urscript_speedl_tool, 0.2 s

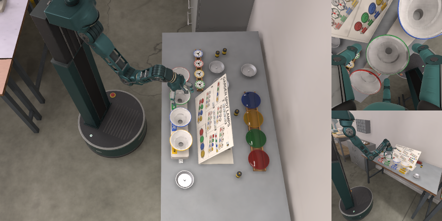R 36 1587 960, 15 99 -1, -98 15 -10, 129, tips 0 -73 152, 63 36 153, -63 36 153. Base. Camera 1741, -2 88 47, 100 3 0

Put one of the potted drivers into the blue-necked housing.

speedl(in_tool([0.000, -0.005, -0.043, 0.00, 0.00, 0.00]), a=5)
rq_move(39)
set_thumb([0.000, 0.026, 0.000])
set_index([-0.012, -0.006, 0.000])
set_middle([0.015, -0.007, 0.001])
set_base([0.000, 0.000, 0.00])
